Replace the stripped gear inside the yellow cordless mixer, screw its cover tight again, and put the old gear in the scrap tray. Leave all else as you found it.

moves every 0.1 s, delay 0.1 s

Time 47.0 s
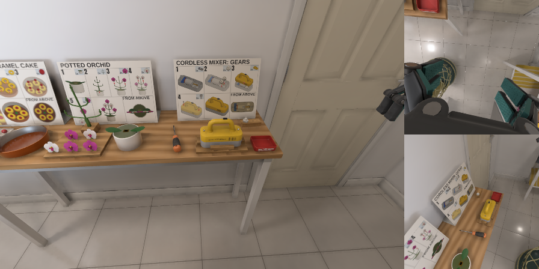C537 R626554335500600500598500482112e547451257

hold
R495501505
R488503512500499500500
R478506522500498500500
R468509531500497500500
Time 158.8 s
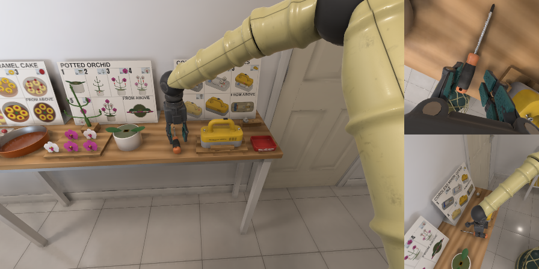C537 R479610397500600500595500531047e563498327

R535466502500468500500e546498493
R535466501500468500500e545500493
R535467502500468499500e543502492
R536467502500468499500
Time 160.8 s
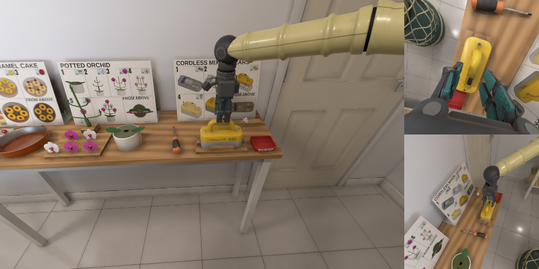C538 R522590398500600500496500600047e609507319

R500516500
R500512500
R500506500
R499502499
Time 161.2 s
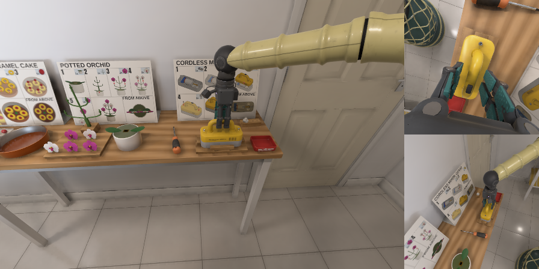C537 R522596398500600500496500600047e609509321

hold
R500500500
R500500500500500500460
R500500500500500500460
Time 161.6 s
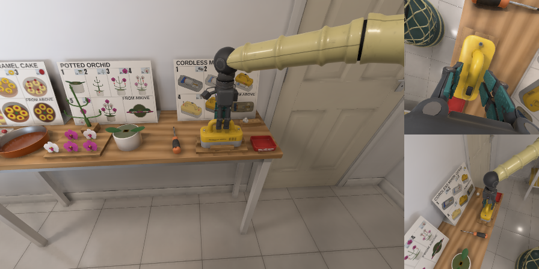C537 R522596398500600500496500600046e609509321

R500500500500500500460
R500499500500500500471
hold
hold
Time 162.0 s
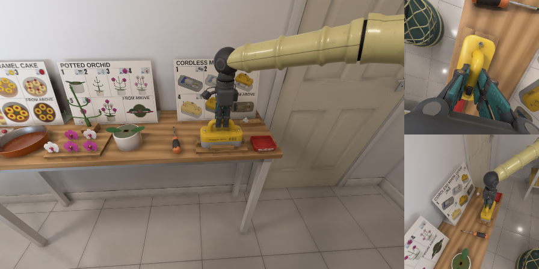C538 R523596398500600500496500600019e609509320

hold
R499498500
R499496500
R500494499
R500493499
hold
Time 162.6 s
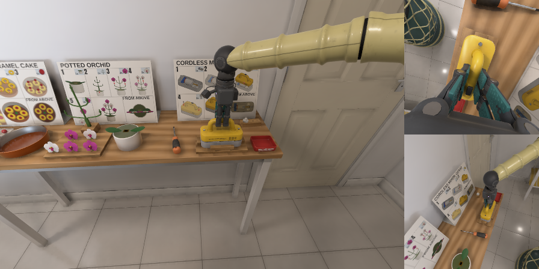C538 R523595398501600500496500600019e609508320

R499496500
hold
hold
R500499500
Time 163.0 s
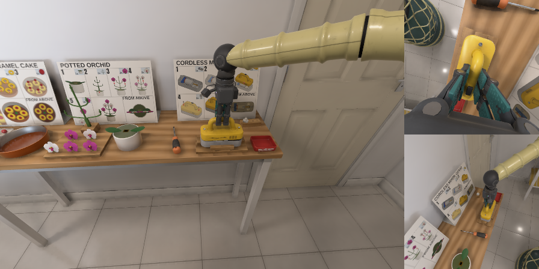C538 R522594398501600500496500600019e608508320

R500501500
R500502500
R500502499
R500501499
R500501499
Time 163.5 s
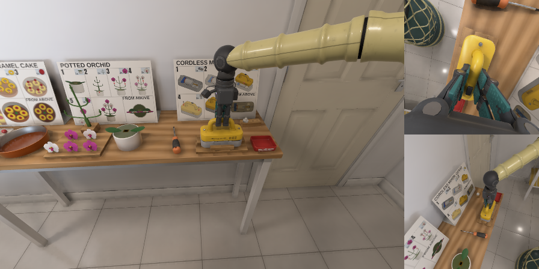C538 R522595398500600500496500600019e609509320

R500502500
R500502500
R499502500
hold
